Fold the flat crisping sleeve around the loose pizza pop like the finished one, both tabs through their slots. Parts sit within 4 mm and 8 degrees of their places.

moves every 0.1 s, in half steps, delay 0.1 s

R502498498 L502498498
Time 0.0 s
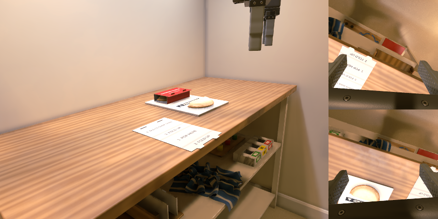C518 R582510445500600500468500405110e657433431 L545507373500600500468500405110e592435312

B505500500
B518499500
B534498500
B544497500
B544497500
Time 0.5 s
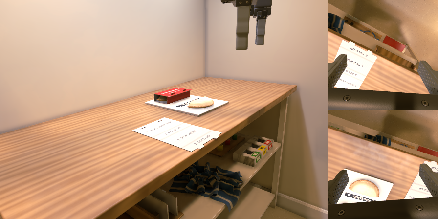C518 R574509448500600500468500405110e651433434 L537507376500600500468500405110e586435315

B532498500
B514500500
hold
hold
hold
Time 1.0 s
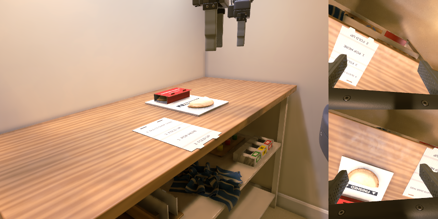C518 R564509452500600500467500405110e639433439 L527507380500600500467500405110e574434319

hold
hold
hold
hold
R494512508500492500473 L491514516502504502460
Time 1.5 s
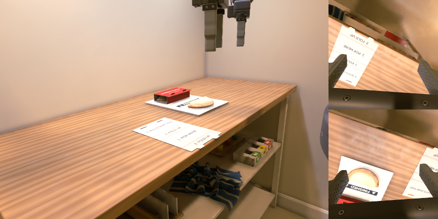C518 R563510452500600500467500405110e638433439 L526507380500600500468500405110e574435320

R485526517500482500500 L476530535502508504460
R476542529500474500500 L463548554504510506460
R474548535500468500500 L458556566506512506500
R472552536502466502500 L456558570506514508460
R472554536502464502500 L454558570506514508473
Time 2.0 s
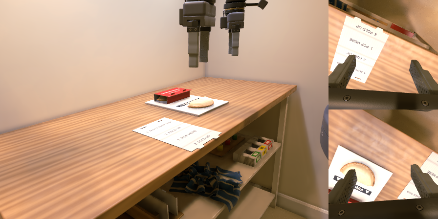C518 R558519459501600499487500401083e631434440 L518518393496600503460501408076e567439329

R472554538500464500500 L452560569506514508500
R470554538500464500500 L452560569505514510500
R470554536502464502500 L452560569505516510500
R472552536502464502500 L454558570506516508500
R472550536500466500500 L454558568506514508500
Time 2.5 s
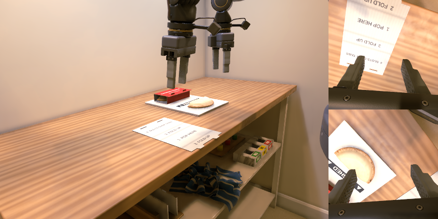C518 R550534469500600500520500402083e617439445 L505534411490599507448501415056e557450345

R470554536500466500500 L454558570508514508500
R470554536500464500500 L454560570508514508500
R470552534502464502500 L452560569506514508500
R472550535502466502500 L454558568506514508500
R474548533500468500500 L458554564506514508500
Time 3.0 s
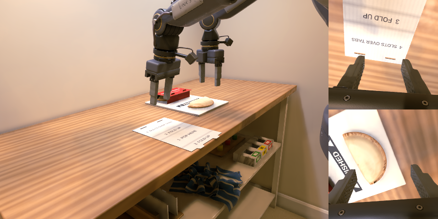C518 R542548479500600500550500413083e605447453 L493550430484598513437501422056e548469360

R478538527500474500500 L467542550506510508500
R485528517502482500500 L476530535504508506500
R494512506502490502500 L487512515
hold
R502496498
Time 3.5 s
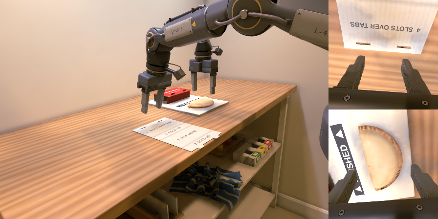C518 R537556484500600500565500424083e599455458 L486559440481597517432500427056e546487370

hold
L502498498
hold
hold
R502496496
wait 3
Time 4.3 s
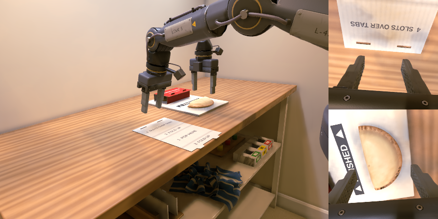C518 R538556484500600500564500424083e599455458 L486558440481597517432500427056e546487370

R502510496500494500500 L490512507506500506500
R504524496500490500497 L479528519511500513500
R504534498500488498500 L471542524515500515500
R504534500500488498500 L471546524517500517500
R502534498500492500500 L481542515513500513500
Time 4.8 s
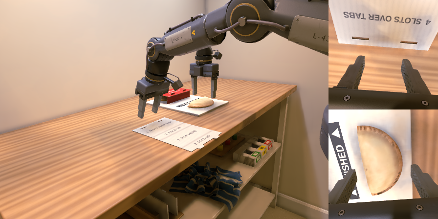C518 R538561484501600500570500428083e598456459 L481565445473593525432500427056e545490370

R502534498500496502497 L496536504
R502532496 L506522494
R502526496500500500497 L511508489
R502514498 L515502487
R500504498500500500497 L519502483500500500500
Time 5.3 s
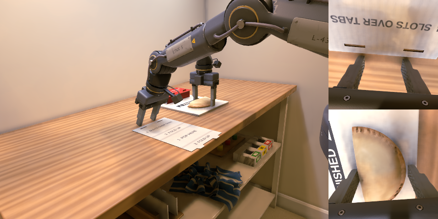C518 R538569484500600500572499430074e595460461 L480571446469590529432500427056e544492370

L519502481
R502498498500500500497 L519502481
R502498498 L515502485
L513502489
R500498498502500500497
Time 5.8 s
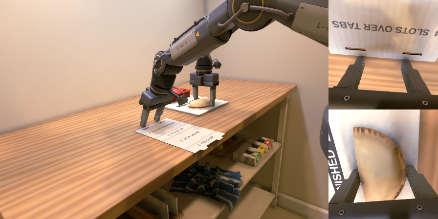C518 R538570484500600499572499430070e595461461 L484571442468590530431500427056e545485368

hold
L504502494
R502498498500500500497
hold
hold
R502498498500500500497
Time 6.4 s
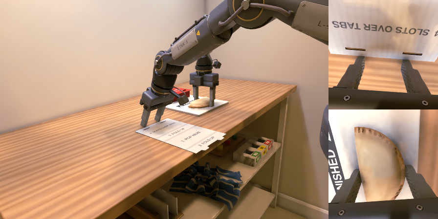C518 R538570484500600500572500430066e594461461 L484571442468590530431500427056e545484368

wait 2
L500486498500496494500
R500498498500500500497 L500470500501492490500
L500460498501486482500
L504462492499482474500
L507468482500478468500
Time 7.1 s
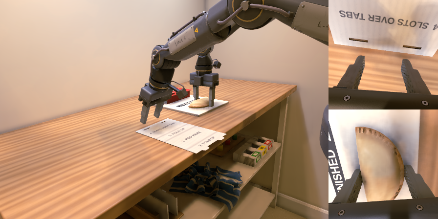C518 R538570484501600500572499430063e594461461 L484567442473592528436505424056e545485367

R502498496500500500497 L511472479502478468500
L514478473502478468500
L518484469502478468500
R500498498 L518494463502476468500
L518498459502476470500
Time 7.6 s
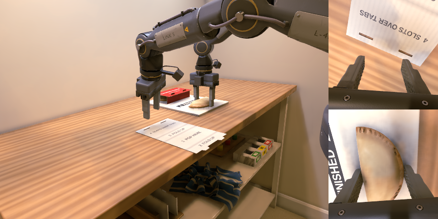C518 R538570484501600500572499430062e594461461 L487561437495597525456521413056e541488364

L521500455500478470500
R502496498500500500497 L521500455500478468500
R502488498 L521502455502478468500
R500478496 L520502457502478468500
R497462490 L520502457502478468500
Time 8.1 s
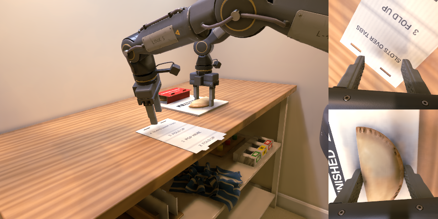C518 R538569484501600499572499430062e595461461 L491561426517595528482530406056e536487356

R495452478 L521502455502478468500
R488446455 L521500455502478470500
R482450433 L521500455500478470500
R475462414 L520502457500478468500
R473478402 L520502457502476468500
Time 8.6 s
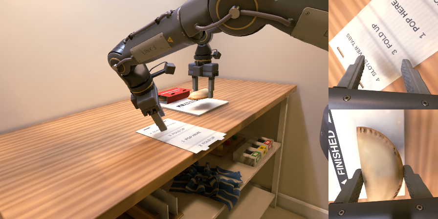C518 R536558476501600500572499430060e597455456 L496562415536587534510532406056e531486346

R472492398 L520502457502476468500
R472498398 L520502457502478468500
R472500398500498502500 L520502457502478468500
R474500398 L520502457500478468500
R473506400 L520502457500478470500
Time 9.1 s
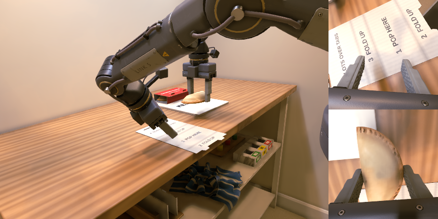C518 R528556450500600500572500430060e592451446 L501563405552573545539526412056e527487334

R473514400 L520502457502478470500
R471522400 L520502457502478468500
R473526402 L520502457502478468500
R477528415 L520500459502478470500
R480528427500498500500 L520500461500478470500
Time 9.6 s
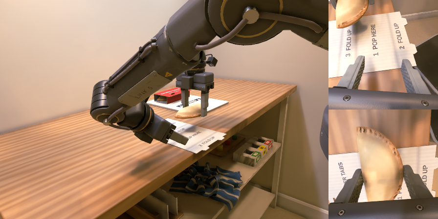C518 R521560424500600500572500431060e582454435 L506564394560557556561513422056e524488321

R485524445 L518500469499484476500
R490518461 L513502479501488482500
R497508482 L507500488
R500500494
hold
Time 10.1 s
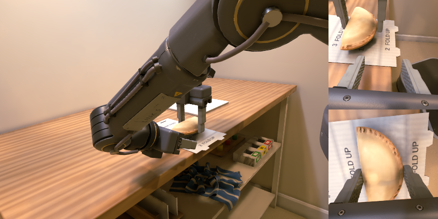C518 R517566411501600500573500431060e576458427 L509564387561545565573500431056e524489313

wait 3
R502498502 L504498500
R504500502
L504498500
R502498502
hold
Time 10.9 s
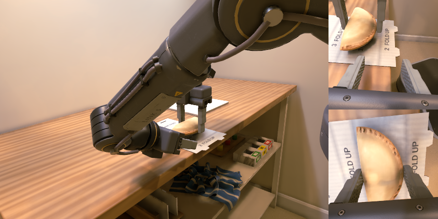C518 R517566411500600500573500431060e576458428 L510564387561545565573501431056e524489312

R502498500
R502506498 L510502507
R502518498 L521512521
R504524500 L528518530498498500500
R504522500 L527520528
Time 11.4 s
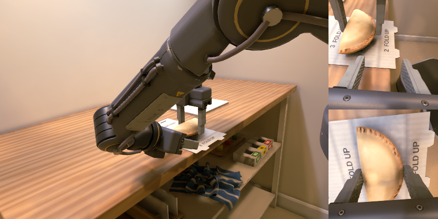C518 R517568411500600500573500431060e575459427 L511565388561545565573501431056e524489313

R502514500500500502524 L519518517500500500500
R502506500 L510516509
L504510502
hold
hold
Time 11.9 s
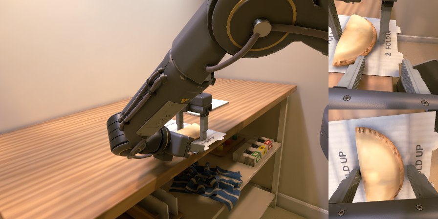C518 R517571411500600500573500431080e574460427 L515570392561545565573500432056e523491315

hold
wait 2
R502476500 L502502500
R504454496502500500460 L502504500
R511448479508500506460
R522460459513500515460
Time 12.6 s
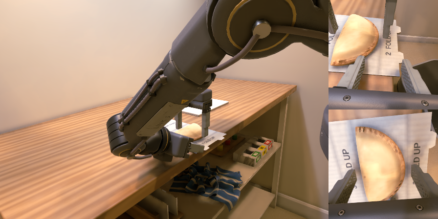C518 R517567411499600500573501431084e576458427 L515570393561545565573500432056e523491315

R534476438519500521500
R542490424521500521460
R542502422521500521460 L502504498
R540512426521500521460
R531532444523500523460
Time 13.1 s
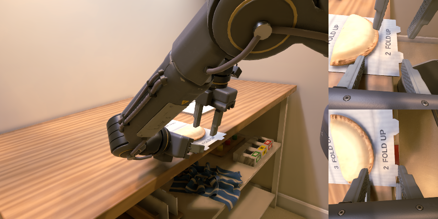C518 R525562395483597516571524433044e585447407 L515570392561545565573501432056e523492315

R520550463523500523467
R507556484517500519500
R498550502511500513500
R489540513
R485528517
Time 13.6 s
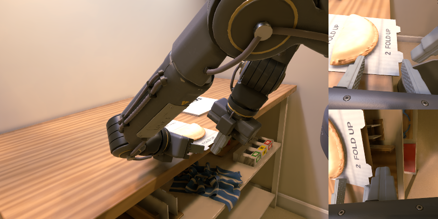C518 R529573387467589532565546439000e588454377 L515570392561545565573501432056e523492315

R487508515
R493488510
R498474504
R500468504
R496466506
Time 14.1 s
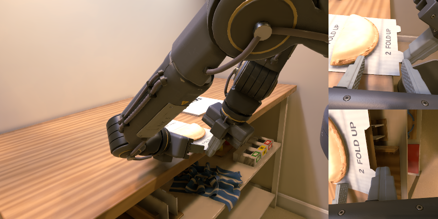C518 R526575390466589532565546440000e586455378 L515570392561545566573501432056e523492315

R493466510
R489468513
R487472515 L504504500496500500484
R485476515
R485480515 L502504500498500500470
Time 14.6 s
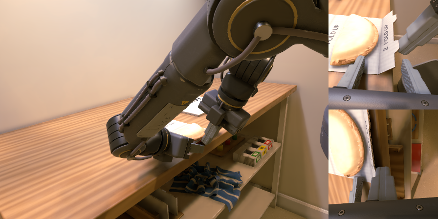C518 R524567392467589532565546439000e587451384 L515570392561545565573501432056e523492315

R487486515
R489490513 L500504502498500500460
R491492510 L498504506496500500468
R494494508 L498504506496500500471
L498502504
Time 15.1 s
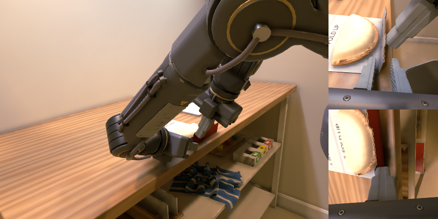C518 R520564395467589532565546439000e586450388 L514570393561545565573500432015e523492316

R500494502
R506476498498500498500
R506454502494500494540
R489448525485500485540
R467456554477502477540
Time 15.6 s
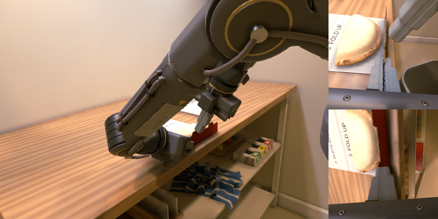C518 R520559396468590530566544439000e588447393 L514570393561545565573500432001e523492316

R450476575473500472540 L500502502
R441494583473500472540
R441506585475500475540 L502498502496500504500
R439512585475500475540 L502492500494500506500
R442514579475500475540 L504488502492500508500
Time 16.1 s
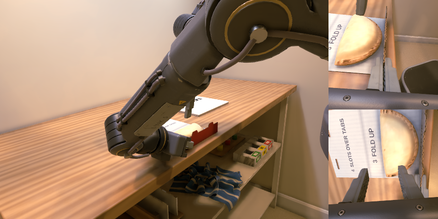C518 R507554414490599510572514432052e578454422 L514570393561545565573500432001e523492317

R444520577475500475540 L504486502492500508500
R453536561479500479529 L504486502491500510500
R466554538483500483500 L502486500492500508500
R483556513490500491500 L504486500492500508500
R496548500496500498500 L502486500492500508500
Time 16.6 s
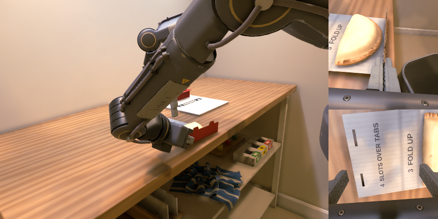C518 R494562430512599490572485432110e563481434 L514567394558553562573500432001e525485318

R500524494 L504490500
hold
hold
R502498500
R504498498500500500500
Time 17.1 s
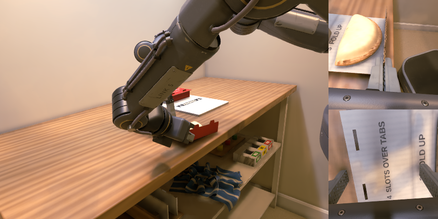C518 R493569430513598488572482432110e561487434 L514565394556557560573500432001e527482318

R510498493
R517494485
R521466487506500506500 L500506498502500496500
R521434491511500511500 L500512498506500492500
R536430472511500513500 L498516498511498491500
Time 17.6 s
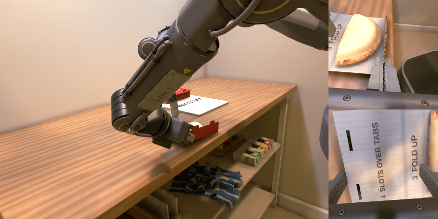C518 R496565429510599491572486432110e563482434 L514566394558555561573499431001e526482318

R553450449509500511500 L500516500510498493500
R568480432506498504500 L498512502508498492500
R572502426500498498500 L496510504508498494500
R553520449489500489500 L498506504
R527528475481500481500
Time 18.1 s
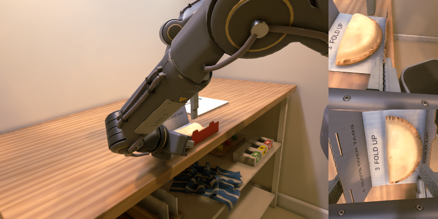C518 R509557415504600497573495432110e574461430 L514570393561545565573500431001e523491317

R510540495479500477500
R502544498483500481500
R502532500489500489500
R502512500
hold
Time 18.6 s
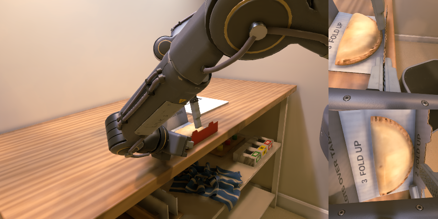C518 R510566414518597483570475433110e568470434 L514570394561546565573500432001e523492316

hold
R510488493504500502500
R519478483508500506500
R538466464511500513500
R553462449513500517500
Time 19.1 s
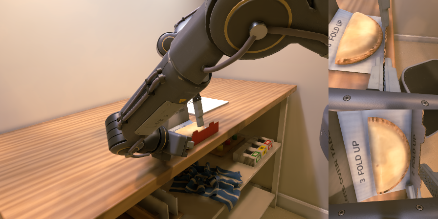C518 R513563412515598487571480432110e570467433 L514570393561545565573500431001e523492316

R544468456515498517500 L500500502
R523484479517498519500
R515514487519500519500
R519538485519500521500
R517534487511500513500
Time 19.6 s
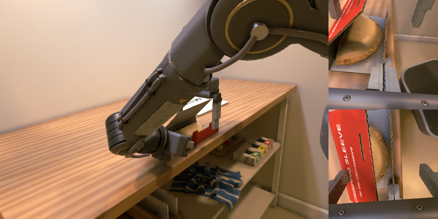C518 R520560405498600503573504431110e580453424 L514570393561545565573500432001e523492316

hold
R502502500500500500500
hold
hold
R504502500
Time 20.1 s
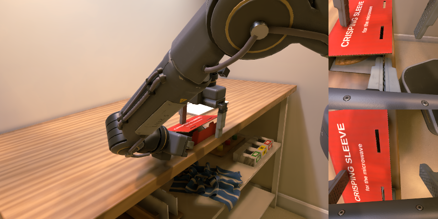C518 R522563403493600507572510432110e580452419 L514570393561546565573500432001e523492317

R506504498
R506504496
R506504496
R506504498
R506506498
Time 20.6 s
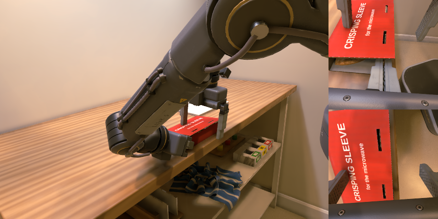C518 R522564403493600507572510432110e580452418 L514570393561546565573500432001e523492317

R504506500
R502506502
R500504502
hold
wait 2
R502490502 L500498500502500498511
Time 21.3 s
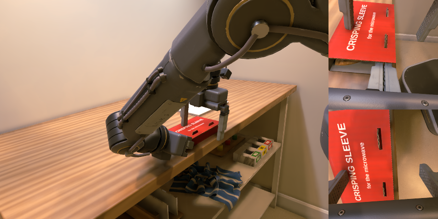C518 R523565402493599507572510432110e580452418 L514570393560546565573500432001e523491317

R504474502
R508456508 L502496500
R515446513 L502496498
R523444521 L491496487
R527444526 L477496475
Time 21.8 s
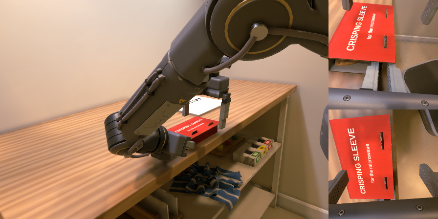C518 R524556404493600506573509432110e584448420 L514569393561545565573500432012e523492316

R527450528 L468492464
R523456523 L466484460500500500540
R519466517 L466464460500500500540
R513476511 L468446462500500500540
R508488506 L475448473500500500540
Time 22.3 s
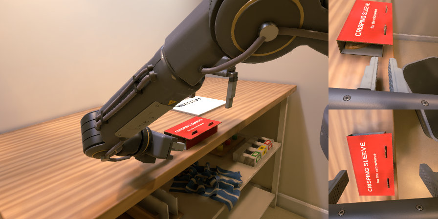C518 R530545410493600506573509432110e595442426 L505564384561545565573500432023e523492313

L481460479500500500540
L491480489500500500535
hold
L502498500
hold
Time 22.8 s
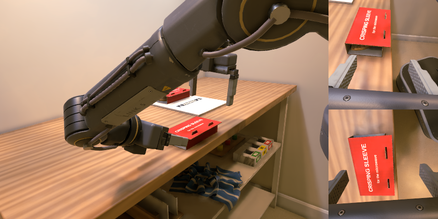C518 R530544411494600506573509432110e596441426 L501558380561545565573500432080e524489311

hold
hold
hold
hold
hold
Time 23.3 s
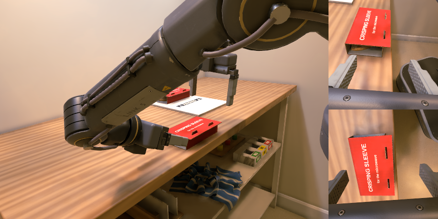C518 R530544411494600506573509432110e596441426 L501558380561545565573500432080e524489311

hold
hold
hold
hold
hold
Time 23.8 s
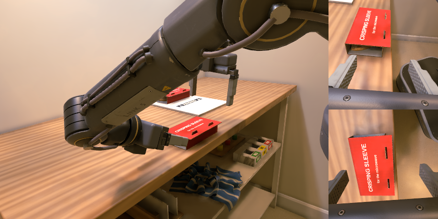C518 R530544411494600506573509432110e596441426 L501558380561545565573500432080e524489311

done
